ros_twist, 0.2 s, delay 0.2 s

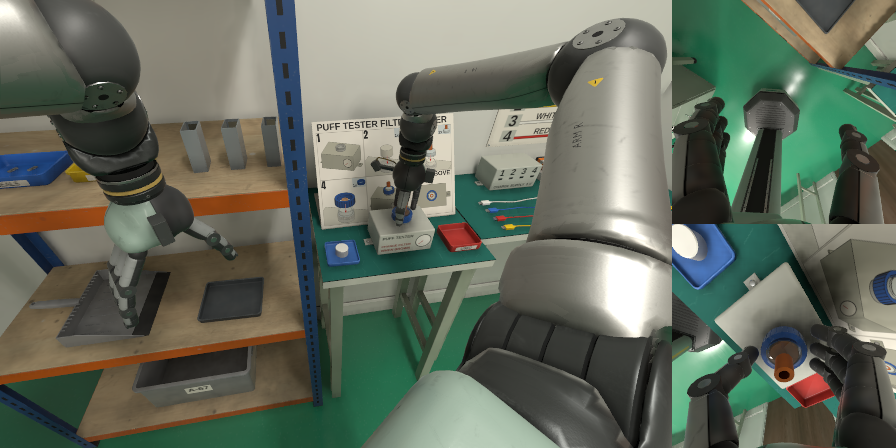R 458 -615 98, 0 0 -100, 45 -89 1, 60, tips 0 -39 145, 23 38 146, 0 38 146, -23 38 146. L 477 -89 237, 0 0 -100, 0 -100 0, 126, tips 0 76 145, 23 -74 147, 0 -74 147, -23 -74 147. Base. Camera 117 -62 567, 57 -52 -63, -68 -73 0

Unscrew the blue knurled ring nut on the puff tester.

right_twist: {linear: {x: -0.004, y: 0.003, z: 0.000}, angular: {x: 0.00, y: 0.01, z: 0.09}}
right_gripper: {position: 0.052}
right_thumb: {thumb_x: 0.000, thumb_y: 0.025, thumb_z: -0.001}
right_index: {index_x: 0.000, index_y: -0.027, index_z: 0.000}
right_middle: {middle_x: 0.000, middle_y: -0.027, middle_z: 0.000}
right_ring: {ring_x: 0.000, ring_y: -0.027, ring_z: 0.000}
left_twist: {linear: {x: 0.000, y: 0.000, z: 0.000}, angular: {x: 0.00, y: 0.00, z: 0.00}}
left_gripper: {position: 0.126}
left_thumb: {thumb_x: 0.000, thumb_y: 0.000, thumb_z: 0.000}
left_index: {index_x: 0.000, index_y: 0.000, index_z: 0.000}
left_middle: {middle_x: 0.000, middle_y: 0.000, middle_z: 0.000}
left_ring: {ring_x: 0.000, ring_y: 0.000, ring_z: 0.000}
cmd_vel: {linear: {x: 0.000, y: 0.000}, angular: {z: 0.00}}
